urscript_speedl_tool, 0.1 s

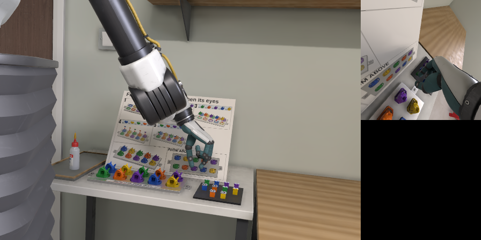R 68 268 994, -10 99 -4, 100 10 0, 5, tips 15 32 125, 16 61 125, 6 44 74, -10 40 66, -22 39 60. Base. Camera 336, 1 13 99, 100 -6 0

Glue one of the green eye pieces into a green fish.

speedl(in_tool([-0.013, 0.088, 0.046, -0.36, 0.12, 0.58]), a=5)
rq_move(241)
set_thumb([0.000, 0.000, 0.000])
set_index([0.000, 0.000, 0.000])
set_middle([0.000, 0.000, 0.000])
set_ring([0.000, 0.000, 0.000])
set_little([0.000, 0.000, 0.000])
set_base([0.000, 0.000, 0.00])
